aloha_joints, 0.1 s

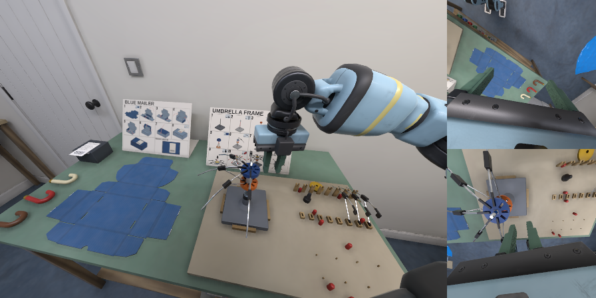R joints 127 46 -85 110 -77 101 77, 453 -212 1076, 0 -1 -100, -20 -98 1, 22. L joints 17 123 36 87 124 -115 17, 371 466 1292, 0 0 -100, 0 100 0, 110. Torso joints 431. Base. Head -12 36. Camera 186 -18 1357, 79 -17 -59, -21 -98 0
[0.292, 2.138, 0.635, 1.512, 2.170, -2.010, 0.304, 1.00, 2.211, 0.805, -1.485, 1.921, -1.345, 1.759, 1.345, 0.20, 0.431, 0.000, 0.000, 0.000, -0.213, 0.626]

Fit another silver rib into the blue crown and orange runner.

[0.289, 2.137, 0.633, 1.514, 2.169, -2.007, 0.304, 1.00, 2.195, 0.923, -1.458, 1.939, -1.353, 1.796, 0.864, 0.20, 0.432, 0.000, 0.000, 0.000, -0.212, 0.625]
